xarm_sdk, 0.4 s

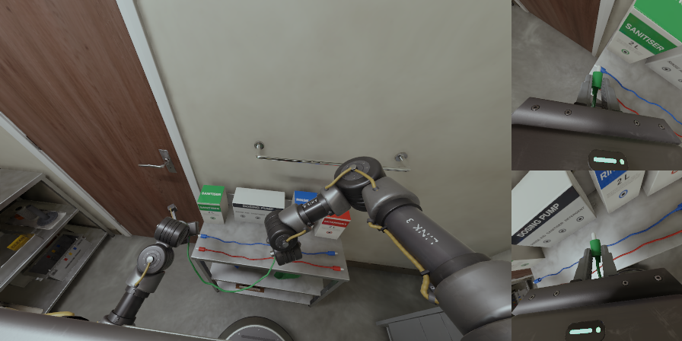R 463 -59 181, 56 -1 -83, -27 -95 -17, 17. L 451 320 181, 45 15 -88, 32 -95 0, 17. Base. Camera 131 8 878, 71 8 -70, 11 -99 0
right.set_servo_cartesian([462.9, -58.7, 181.1, -168.2, -32.2, -22.2])
right.set_gripper_position(134)
left.set_servo_cartesian([451.2, 320.2, 181.1, -179.9, -28.6, 18.5])
left.set_gripper_position(135)
base.move(0.0, 0.0, 0.0)

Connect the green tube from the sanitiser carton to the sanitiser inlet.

right.set_servo_cartesian([499.8, 24.7, 119.6, -162.2, -37.2, -17.5])
right.set_gripper_position(3)
left.set_servo_cartesian([479.2, 288.0, 120.3, -180.3, -44.2, 7.6])
left.set_gripper_position(2)
